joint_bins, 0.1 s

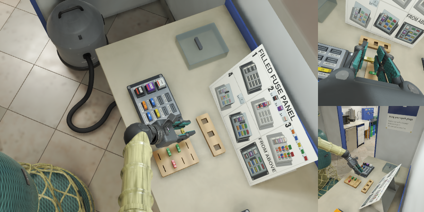R joints 142 26 37 124 60 51 111, 760 -113 122, 75 -7 -66, -9 -100 0, 28. Torso joints 536. Camera 494 -359 1297, 18 29 -94, 88 -47 2

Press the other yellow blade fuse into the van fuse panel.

125 120 133 124 133 132 131 0 129
